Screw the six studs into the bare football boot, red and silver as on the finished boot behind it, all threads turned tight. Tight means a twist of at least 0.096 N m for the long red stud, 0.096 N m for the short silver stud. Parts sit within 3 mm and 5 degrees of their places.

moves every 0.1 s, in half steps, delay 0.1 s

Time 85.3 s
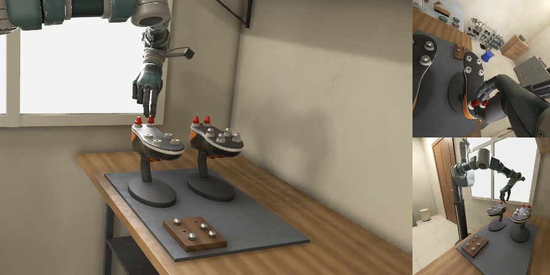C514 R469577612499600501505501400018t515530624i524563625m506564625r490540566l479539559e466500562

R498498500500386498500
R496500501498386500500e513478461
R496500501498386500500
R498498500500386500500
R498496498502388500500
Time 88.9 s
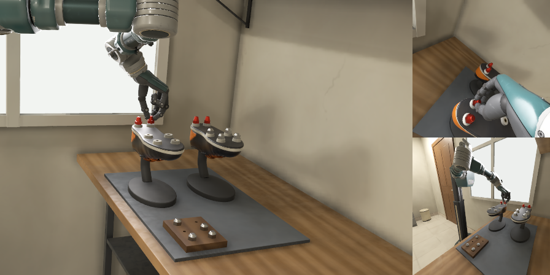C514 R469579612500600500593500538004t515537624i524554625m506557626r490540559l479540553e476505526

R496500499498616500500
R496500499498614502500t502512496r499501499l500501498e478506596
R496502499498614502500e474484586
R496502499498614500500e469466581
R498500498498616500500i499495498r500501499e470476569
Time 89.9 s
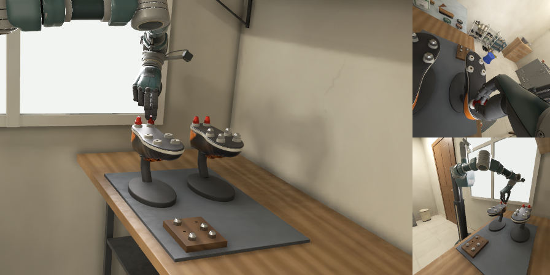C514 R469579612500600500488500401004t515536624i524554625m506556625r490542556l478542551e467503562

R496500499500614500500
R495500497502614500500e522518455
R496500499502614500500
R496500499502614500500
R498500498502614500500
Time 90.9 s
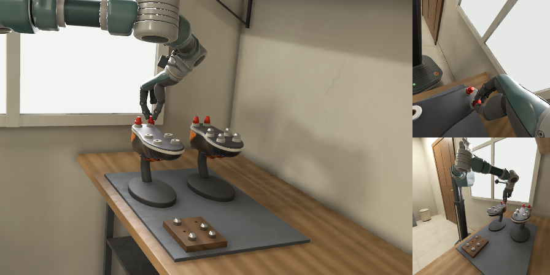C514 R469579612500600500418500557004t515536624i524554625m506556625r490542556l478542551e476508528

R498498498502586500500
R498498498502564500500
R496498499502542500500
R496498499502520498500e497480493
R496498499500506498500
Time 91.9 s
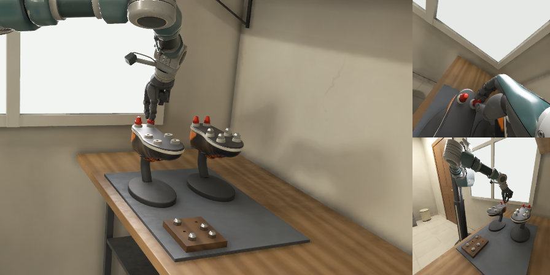C514 R469580612500600500467500594004t515537624i524554626m506557626r490543556l478542551e475499515

R496494501500482498500i500501500r500499500
R498492500500470500500t500498500i500501500m500502500
R498492500498448500500t500497500i500502500m500502500
R496492501498426500500t500495500i500505500m500505500
R494494501500404500500i500507499r500498503l500499501
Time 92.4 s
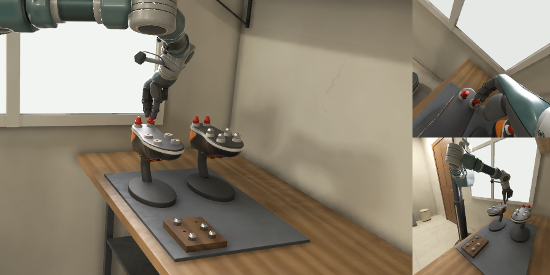C514 R469578611500600499441501581009t515534624i524557626m506560626r490542556l478542551e475503517

R494496501500392500500r500499506l500498505
R496498501500388500500i499503500r500499505l500499504
R496498501500386500500r500500503l501499506e487508611
R496498499500386498500r500500502
R498498498499386496500r500500502l501499504
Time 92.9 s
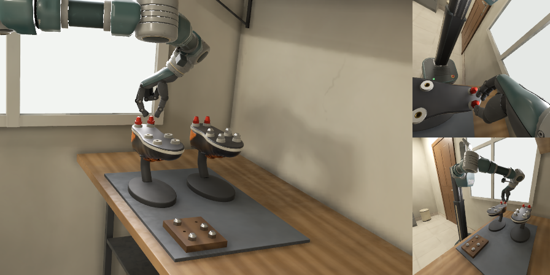C514 R469577612499600501400499496018t515531624i524563625m506563626r490540562l479540557e475509538

R498500498497384496500r500500502l500500502
R498500498498384498500r500500502l500500501
R498498500498386498500r500500502e474486558
R500498500499386496500e475462552
R498498500499386496500
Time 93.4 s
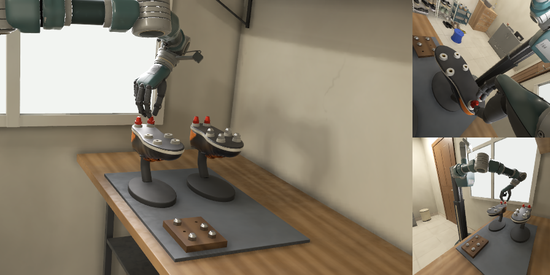C514 R469577612499600501452500412018t515530624i523563625m506563626r490540565l479539559e469507558

R498498498500386498500
R498498498500386498500e496466499
R500498500500386498500
R498498500500386498500
R496500499498386500500
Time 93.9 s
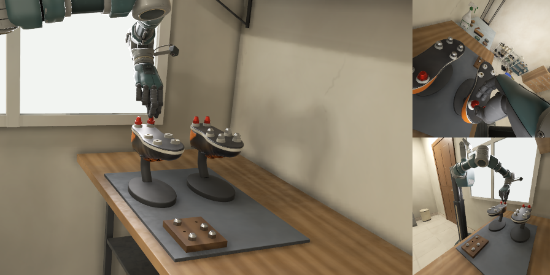C514 R469577612500600500551500414018t515530624i523563625m506563626r490540566l479539559e467497561

R496500499500386500500
R498498500500388500500
R498498500500388500500
R496498501500388500500e523496408
R494500499500386500500e526518391
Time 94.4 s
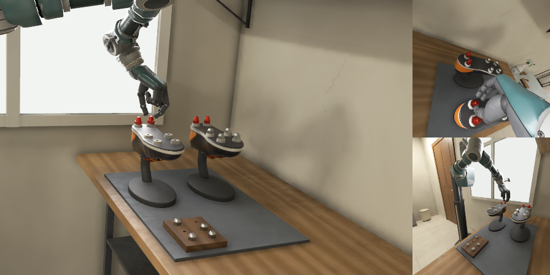C514 R469577611499600499600501499018t515530624i523563625m506563626r490540566l479539559e470490546

R496500499502386500500e522536382
R500504498502386500500
R500506500502388500500
R498506500502400500500e499510429
R500504502502414500500
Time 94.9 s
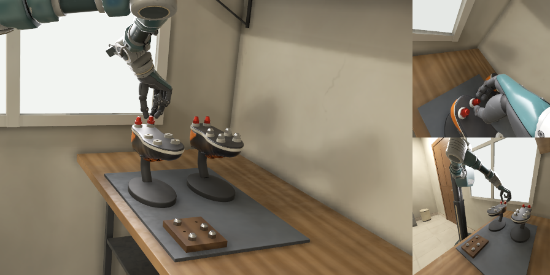C514 R469578611500600499553501585018t515530624i523563625m506563626r490540566l479539559e474495520

R502504502502434500500e498502478
R502502502502454500500e500506488
R498502500502474500500
hold
hold
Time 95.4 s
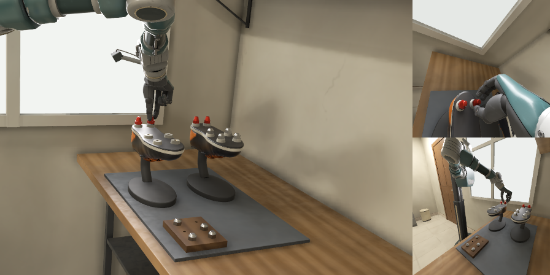C514 R469579612501600500510500600018t515530624i523563625m506563626r490540566l479539559e474495514

Ri500499500m500498499
Rt500504500i500495500m500494499
R498500500500502500500
Ri500495500m500495500
R498498500t500503500i500495500m500496500
R498498498498502500500t500503500i500495500m500495500
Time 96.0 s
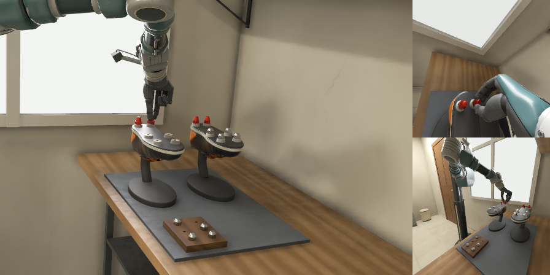C514 R469580612500600500511500599009t515534624i523558625m506557625r490540566l479539559e474496514

R498498498500506500500t500503500i500494500m500501500
R496500499500510500500i500498499m500498499
R496502499500520500500t501507498i499497498m500496498r500500498l500500499e503520493
R494502499498534500500t501508497i499496497m500495497r500500497l501500497e505536493
R496502499498556500500m499494497e506552499
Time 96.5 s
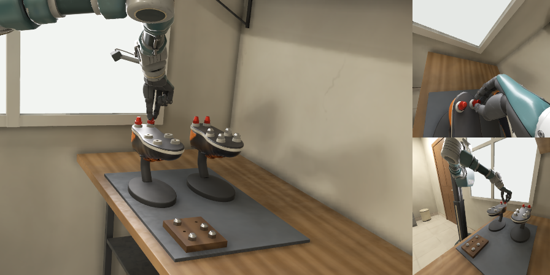C514 R469579612500600500519500598005t515536624i524555626m507556625r490540565l479539559e474497513

R496502499500576500500t502508497m499493497r500500497l501500497
R496502499500596500500t502509497i498496499m499492497r500500497
R496500501500608500500t501510497i498495498m500493497l500500498
R496502501500614500500r500500497l500500498
R496502501498614500500l500500498e495508609
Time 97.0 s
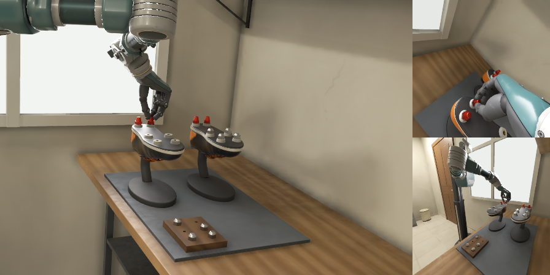C514 R469579611500600500579500562004t515537624i524555625m506557625r490540561l479539555e476506521

R496502501498614500500r500501497l500501498e487500612
R496502501498614500500
R496502499498616500500e479506592
R496502499498616500500t503511496i499496499r499501499l500501499e472476589
R498502498498614500500e467458584
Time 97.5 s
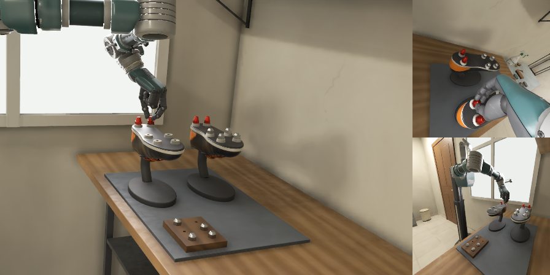C514 R469579612499600500594501465004t514536624i523554624m507557625r491541557l479540552e473507547

R498502498500614500500e470464565
R498500498500614500500t503511496r500501499l500501499e477492549
R498500498500614500500
R498502498500614502500
R498502498502614502500
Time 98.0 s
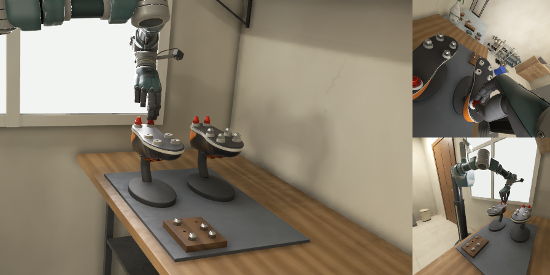C514 R469579612500600500518500402004t514536623i523554625m507556625r490542556l478542551e467503562

R498500498502614500500
R498502498500616500500
R498502498500616502500
R498502498502614502500t504512497r500501500
R498502498502614500500
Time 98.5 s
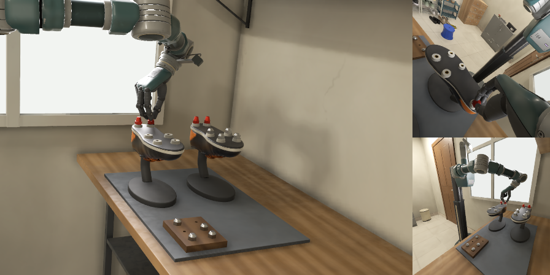C514 R469579612500600500425500434004t514536623i523554625m507556625r490542556l478542551e470510556

R498502498502614500500
R498502498502614500500
R498502498502614500500
R500502498500616500500
R500502498502612500500e502474406
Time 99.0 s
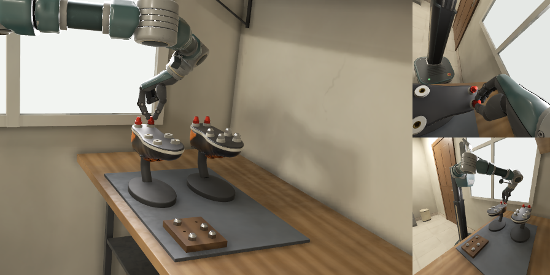C514 R469579612501600500404501529004t514536624i523554625m507557625r490543556l478542551e476511532

R498502498502600500500
R498500498502582500500
R498500498502558500500t505510496
R498500500502538500500
hold
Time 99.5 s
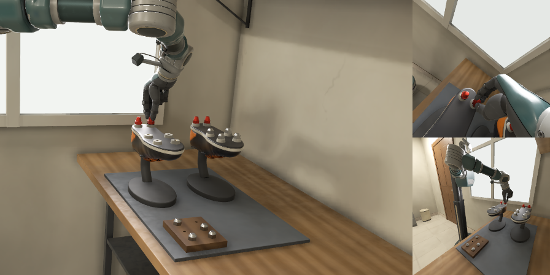C514 R469580612500600500455500589004t515537624i524555625m507557626r490543556l478542551e475503516

R496500499500506500500t503508497i499496498
Rt503510497i499495498m499493497
hold
Rt502508498i499496499m499495498
R496498499500496498500t501503499i500499499m500498499
